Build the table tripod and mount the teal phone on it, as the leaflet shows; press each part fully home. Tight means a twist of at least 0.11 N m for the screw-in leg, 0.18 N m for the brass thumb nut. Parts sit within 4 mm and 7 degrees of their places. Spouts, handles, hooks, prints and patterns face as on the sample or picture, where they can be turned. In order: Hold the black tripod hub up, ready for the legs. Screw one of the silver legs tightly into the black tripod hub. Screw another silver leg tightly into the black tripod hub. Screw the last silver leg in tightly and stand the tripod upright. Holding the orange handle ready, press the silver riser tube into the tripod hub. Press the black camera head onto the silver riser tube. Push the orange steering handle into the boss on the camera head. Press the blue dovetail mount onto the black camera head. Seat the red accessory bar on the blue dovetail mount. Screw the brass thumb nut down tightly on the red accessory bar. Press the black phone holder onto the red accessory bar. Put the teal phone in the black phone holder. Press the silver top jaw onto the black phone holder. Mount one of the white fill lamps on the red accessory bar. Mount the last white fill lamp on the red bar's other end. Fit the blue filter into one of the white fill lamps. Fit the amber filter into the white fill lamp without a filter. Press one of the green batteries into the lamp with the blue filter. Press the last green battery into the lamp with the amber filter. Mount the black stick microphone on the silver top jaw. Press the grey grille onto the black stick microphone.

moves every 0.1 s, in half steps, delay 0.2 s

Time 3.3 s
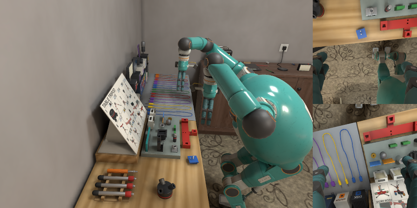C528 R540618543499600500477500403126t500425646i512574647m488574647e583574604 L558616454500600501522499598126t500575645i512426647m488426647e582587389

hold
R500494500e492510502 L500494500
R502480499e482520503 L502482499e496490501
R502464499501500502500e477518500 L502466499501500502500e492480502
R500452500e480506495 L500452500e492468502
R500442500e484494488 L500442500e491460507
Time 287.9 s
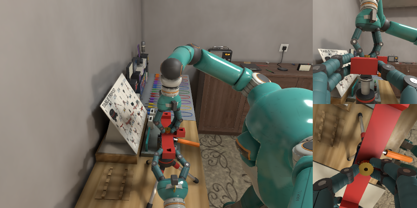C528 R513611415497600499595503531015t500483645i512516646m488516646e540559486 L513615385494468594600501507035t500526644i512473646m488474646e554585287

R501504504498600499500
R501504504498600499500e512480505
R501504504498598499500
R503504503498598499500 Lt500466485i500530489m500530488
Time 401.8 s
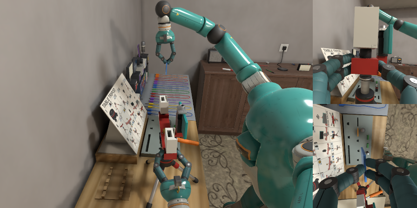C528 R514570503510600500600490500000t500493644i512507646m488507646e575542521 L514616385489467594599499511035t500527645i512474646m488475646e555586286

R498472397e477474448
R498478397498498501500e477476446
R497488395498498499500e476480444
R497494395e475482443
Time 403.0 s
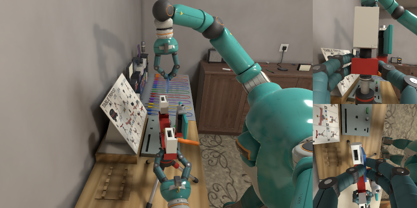C528 R513570446510599501599490505000t500493644i512507646m488507646e561532493 L514616385489467594599499511035t500527645i512474646m488475646e555586286

hold
hold
R496510501499494498500
R496520501499490496500
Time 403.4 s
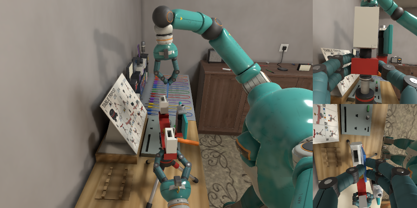C528 R513574445510599500599490505000t500493644i512507646m488507646e561533494 L514616385489467594599499511035t500527645i512474646m488475646e555586286

R496522501
R498516501e501500502
R500514500e502498501
R500512500
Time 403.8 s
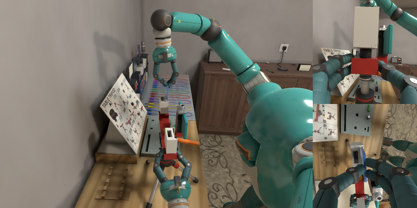C528 R513577445512599500599488509000t500493644i512507646m488507646e560534495 L514616385489467594599499511035t500527645i512474646m488475646e555586286

hold
hold
hold
R500514500 L499502502
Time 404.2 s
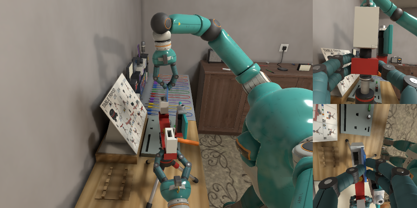C528 R513579445512599500599488509000t500493644i512507646m488507646e560534495 L514616385489467594599499511035t500527645i512474646m488475646e555586286

R500524500 L497502505
R498530501
R498532501
R498534501
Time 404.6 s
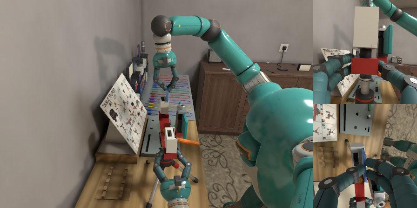C528 R513582445512599500599488509000t500493644i512507646m488507646e560534496 L514616385489467594599499511035t500527645i512474646m488475646e555586286

R498532501
R498526501
R498520501
R498516501 L499504502
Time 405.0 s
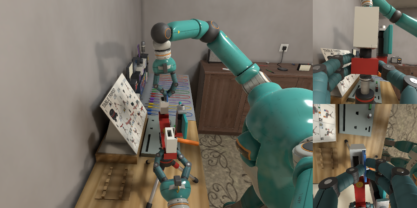C528 R513587445512599501599488509000t500493644i512507646m488507646e559536497 L514616385489467594599499511035t500527645i512474646m488475646e555586286

R498514501 L499506502
R498510501
hold
hold
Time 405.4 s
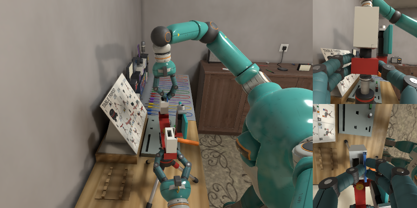C528 R513590445512599501599488509000t500493644i512508646m488507646e558537498 L514616385489467594599499511035t500527645i512474646m488475646e555586286

Rt500529481i500474485m500473484
hold
hold
R498504501 L497504503
R498500501
hold
Rt500522487i500480490m500479489
Rt500508496i500493497m500493497 L499502504
Rt500499500i500501500m500501500
Rt500498500i500502500m500502500
Rt500497500i500503500m500503500
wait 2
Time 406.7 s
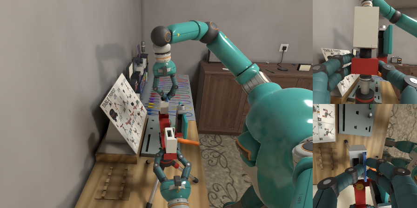C528 R513590445512599501599488509001t500491644i512509646m488509646e558537498 L514616385489467594599499511035t500527645i512474646m488475646e555586286

Ri500501500m500502500
Rt500499500i500501500m500502500
Rt500498501i500502500m500502500
hold
Rt500498501
Rm500501500
R498498501t500496500i500503500m500503500
R498482501
R499464504
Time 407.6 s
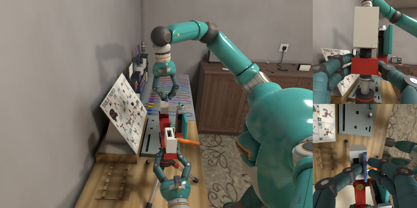C528 R513590445512599500599488509009t500486645i512513646m488513646e558537498 L514616385489467594599499511035t500527645i512474646m488475646e555586286

R499454525
R498460551e520490519
R497498571500502500500e522504542
R497538584500504500500e521520559
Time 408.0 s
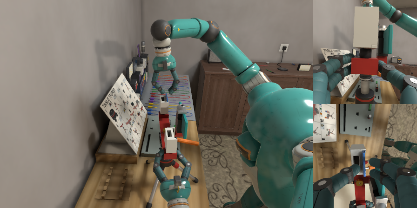C528 R512583447512599500599488509015t500483645i512516646m488515646e560536498 L514616385489467594599499511035t500527645i512474646m488475646e555586286

R496566588500506500500e518532564
R496570582500506500500e521532560
R498574580500506500500
R497574578501506502500
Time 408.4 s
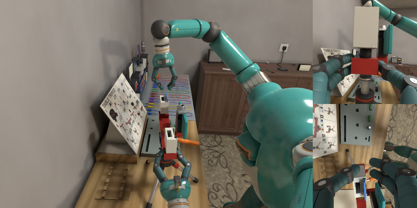C528 R512586461512599500599488507016t500483645i512516646m488516646e564539509 L514616385489467594599499511035t500527645i512474646m488475646e555586286

R499578577
R498578575500504500500
R498578573500506500500
R498578573501508502500e517530532
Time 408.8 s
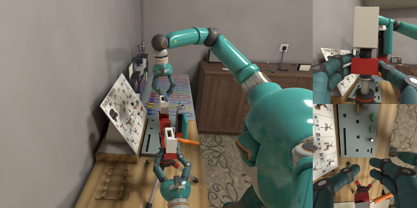C528 R511604480511599499599489503016t500483645i512516646m488516646e569547520 L514616385489467594599499511035t500527645i512474646m488475646e555586286

R497580571501506502500e516528529
R497580571500506500500
R497580571500506500500
R499582571502506501500
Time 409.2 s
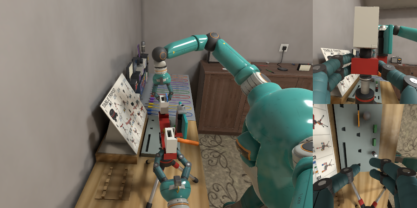C528 R511621496510599499599490498016t500483645i512516646m488516646e572554528 L514616385489467594599499511035t500527645i512474646m488475646e555586286

R498582567502504501500
R498584565501504502500
R500586558
R502582549500502500500e491526505
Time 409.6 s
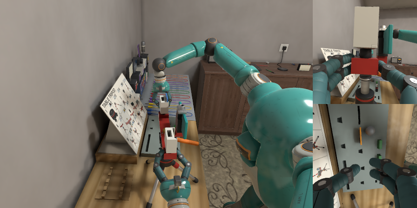C528 R511638511510599499599490494016t500483645i512516646m488516646e574561533 L514616385489467594599499511035t500527645i512474646m488475646e555586286

R504572528e489516499
R503560510
R504548501
R504540501
